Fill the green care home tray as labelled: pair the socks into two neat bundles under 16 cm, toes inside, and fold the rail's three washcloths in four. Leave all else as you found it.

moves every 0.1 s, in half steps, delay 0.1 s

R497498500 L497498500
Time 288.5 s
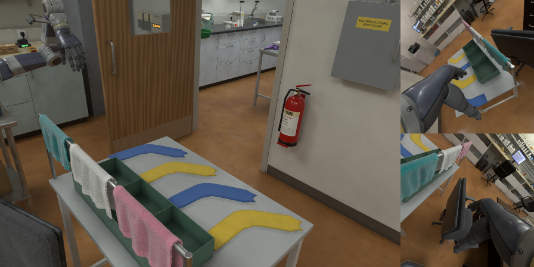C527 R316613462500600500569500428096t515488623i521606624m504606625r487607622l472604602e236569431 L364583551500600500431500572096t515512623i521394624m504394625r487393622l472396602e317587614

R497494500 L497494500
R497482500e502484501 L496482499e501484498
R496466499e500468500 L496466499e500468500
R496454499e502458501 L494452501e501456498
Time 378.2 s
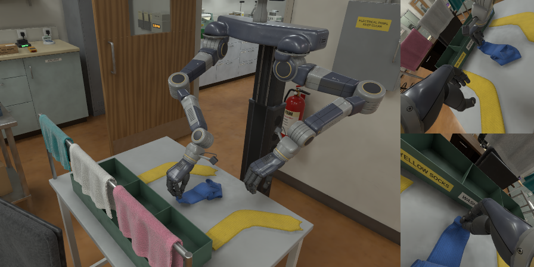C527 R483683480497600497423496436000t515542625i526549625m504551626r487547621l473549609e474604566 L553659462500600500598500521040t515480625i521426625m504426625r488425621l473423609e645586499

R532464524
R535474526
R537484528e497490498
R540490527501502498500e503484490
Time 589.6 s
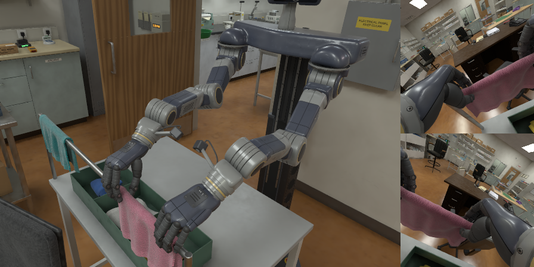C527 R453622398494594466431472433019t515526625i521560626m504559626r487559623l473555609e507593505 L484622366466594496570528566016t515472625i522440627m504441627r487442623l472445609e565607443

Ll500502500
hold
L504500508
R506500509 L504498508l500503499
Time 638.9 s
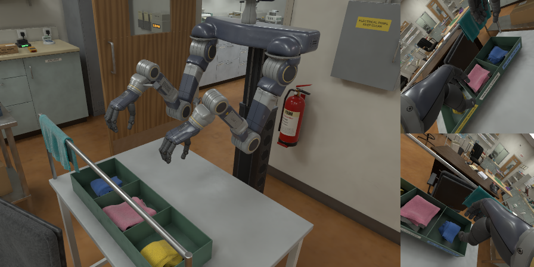C527 R426625500494599486429486431042t515518624i521576625m504576625r487576621l472578610e476634569 L477637472492600497594509532043t515482624i521424625m504424625r488424622l473422609e548643516

B500473500
B500486500
hold
hold
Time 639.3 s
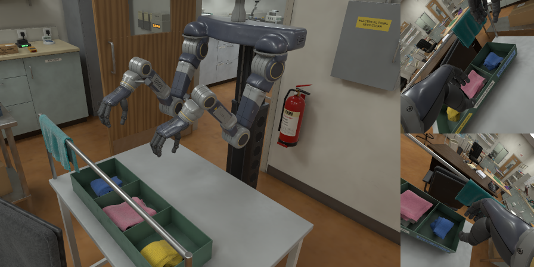C527 R419625507494599486429486431042t515518624i521576625m504576625r487576621l472578610e467634578 L470637480492600497594509532043t515482624i521424625m504424625r488424622l473422609e539643525

hold
hold
hold
hold
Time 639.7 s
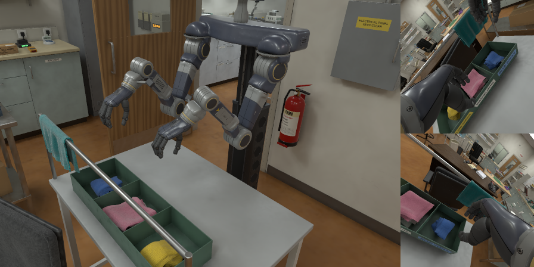C527 R420625506493599487429486431042t515518624i521576625m504576625r487576621l472578610e467634577 L471637478491600497594509533043t515482624i521424625m504424625r488424622l473422609e539643524

hold
hold
Rt500499500r500501500
R502498501i500501500m500501500l500501500 L499496502t500501500i500499500m500499500r500499500l499499500
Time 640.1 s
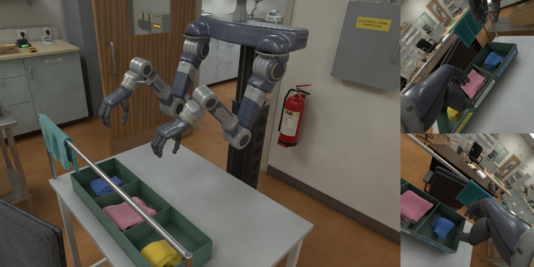C527 R420625506493599487429486431042t515518624i521576625m504576625r487576621l472578610e467634578 L471637479491600497594509532043t515482624i521424625m504424625r488424622l473422609e539643525

R498496503 L496494502
R492492507t500499500 L492488504500498503500
R488488509497500500500 L486482505502496504500
R484484508496500499500 L478476506502496504500
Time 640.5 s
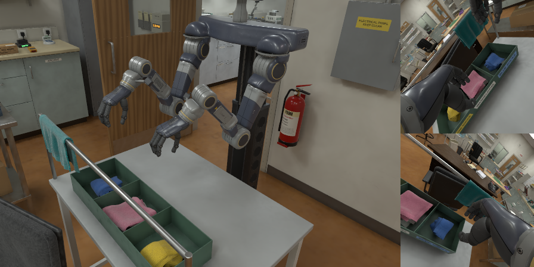C527 R418624507493599486429485431044t515517624i521576625m504577625r487577621l472579610e466634577 L469635479490599498593510534044t515483624i521423625m504423625r487423622l472421609e537642524

R480480510 L471472506502494504500
R474478511496500499500 L464466505504492505500
R472476511496498499500 L459462504502492507500
R466474512496498499500 L456460505502492507500
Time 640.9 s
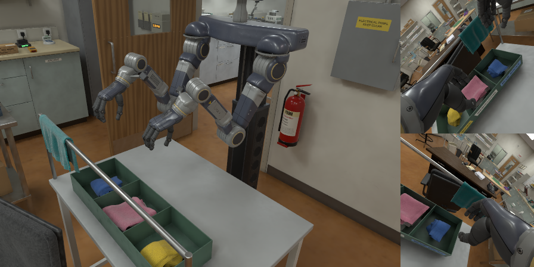C527 R413619509494598483429484432045t515517624i521576625m504577625r487577621l472579610e463632576 L461628480486599499591513539044t515483624i521423625m504423625r487423622l472421609e531638522

R464474511494500501500 L454458505504490508500
R463472510493500500500 L452460504504490508500
R464474508 L450462503504490508500
R464476508496500499500 L452464501504490508500
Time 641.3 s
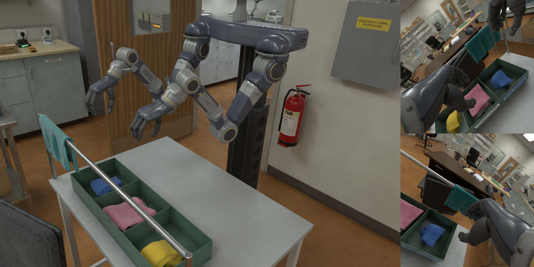C527 R404613510495598479429482432045t515517624i521576625m504577625r487577621l472579610e458628575 L450620481481598501587516546044t515483624i521423625m504423625r487423622l472421609e522632521

R465478506493500500500 L452466501503490510500
R464480505493498500500 L450470500503490510500
R462480504494498501500 L450472500504490508500
R463482502494500501500 L450474497504490508500
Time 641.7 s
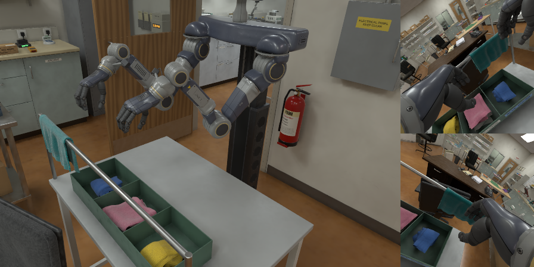C527 R397610511496597475430479432045t515517624i521576625m504577625r487577621l472579610e455625574 L439614480476597502583520552044t515483624i521423625m504423625r487423622l472421609e517628520

R463484502494500501500 L450478497503492510500
R463488500496500499500 L448480496501492506500
R460488497497500500500 L444480495499492504500
R455488496496500502500 L438482496499494504500
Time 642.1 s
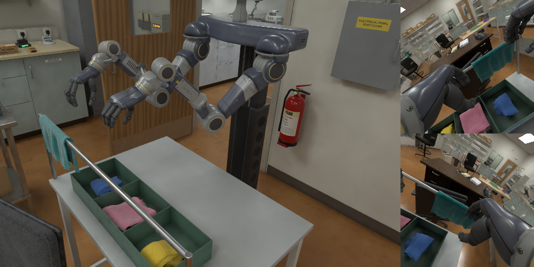C527 R388607511496596472430478433045t515517624i521577625m504577625r487577621l472579610e450621574 L427609479471596502579522558044t515483624i521423625m504423625r487423622l472421609e511622520

R454488495 L435484494499494504500
R450488493497500500500 L432482491498494503500
R450488490497500500500 L430484490498494503500
R453488490496500502500 L433486490499494504500
